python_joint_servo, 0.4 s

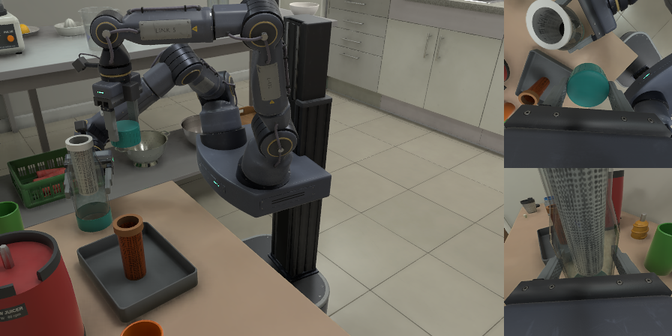R joints 125 -77 120 87 132 82 56, 555 182 105, 23 95 -21, 97 -24 0, 79. L joints -13 17 4 80 -20 89 149, 454 192 245, -1 0 -100, -76 -65 1, 66. Torso joints 406. Base. Camera 629 1156 659, -41 -78 -48, -89 46 1
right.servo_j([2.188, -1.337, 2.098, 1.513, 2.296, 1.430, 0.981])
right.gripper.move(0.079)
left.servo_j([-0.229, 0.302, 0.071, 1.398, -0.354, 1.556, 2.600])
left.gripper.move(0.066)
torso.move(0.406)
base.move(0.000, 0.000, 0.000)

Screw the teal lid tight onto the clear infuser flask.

right.servo_j([2.188, -1.337, 2.098, 1.513, 2.296, 1.431, 0.980])
right.gripper.move(0.069)
left.servo_j([-0.285, 0.543, 0.041, 0.926, -0.362, 1.777, 2.698])
left.gripper.move(0.057)
